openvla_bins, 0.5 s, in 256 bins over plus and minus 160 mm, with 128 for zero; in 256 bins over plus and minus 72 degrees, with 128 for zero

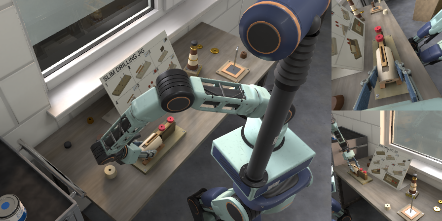R -79 153 1329, 44 7 90, 78 46 -42, 55. Base. Camera 1135, 0 -68 -73

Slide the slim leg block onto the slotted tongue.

134 122 133 128 128 128 86 128 128 128
